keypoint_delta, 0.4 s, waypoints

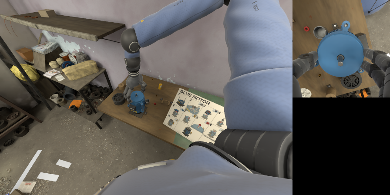R -71 519 468, -1 100 1, -76 0 -65, 94, tips 0 -61 176, 15 55 178, -15 55 178. Base. Head -20 49. Camera 712, 0 76 65, 100 0 0

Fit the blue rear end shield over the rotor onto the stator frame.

R500508499489500491511500510t500528497i500478498m500477498 B500500500 E500500
